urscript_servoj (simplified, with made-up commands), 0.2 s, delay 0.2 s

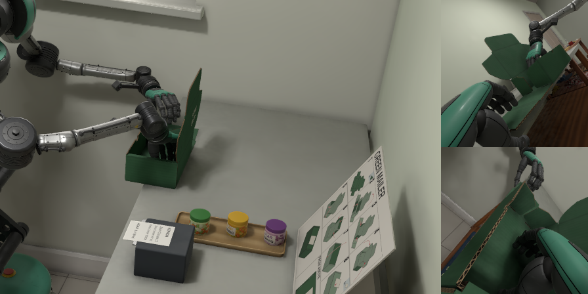R joints 66 26 -58 76 81 -65 -56, 586 -36 17, 19 0 -98, 4 100 1, 71, tips 15 4 124, 22 92 125, 4 89 125, -13 90 122, -27 90 109. L joints 14 40 -3 84 122 -59 -85, 531 251 9, 38 -60 -70, -39 58 -71, 52, tips 15 -14 124, 21 -80 125, 4 -80 125, -13 -81 121, -27 -83 109. Torso joints 222. Base. Camera 841 -1756 975, -6 89 -45, 99 12 11
right: servoj([1.1519, 0.4624, -1.0066, 1.3272, 1.4129, -1.1389, -0.9727])
right: rq_move(66)
right: set_thumb([0.015, 0.004, 0.124])
right: set_index([0.022, 0.092, 0.125])
right: set_middle([0.004, 0.089, 0.125])
right: set_ring([-0.013, 0.090, 0.122])
right: set_little([-0.027, 0.090, 0.109])
left: servoj([0.2425, 0.7013, -0.0477, 1.4718, 2.1278, -1.0240, -1.4912])
left: rq_move(118)
left: set_thumb([0.015, -0.014, 0.124])
left: set_index([0.021, -0.080, 0.125])
left: set_middle([0.004, -0.080, 0.125])
left: set_ring([-0.013, -0.081, 0.121])
left: set_little([-0.027, -0.083, 0.109])
set_torso([0.222])
set_base([0.000, 0.000, 0.0000])

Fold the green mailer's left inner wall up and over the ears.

right: servoj([1.1459, 0.4551, -1.0146, 1.3076, 1.4087, -1.1356, -0.9829])
right: rq_move(56)
right: set_thumb([0.018, 0.002, 0.124])
right: set_index([0.023, 0.094, 0.125])
right: set_little([-0.028, 0.091, 0.109])
left: servoj([0.4050, 0.7775, -0.1557, 1.5128, 2.0937, -1.0688, -1.3348])
left: set_ring([-0.012, -0.081, 0.122])
left: set_little([-0.028, -0.083, 0.109])
set_torso([0.221])
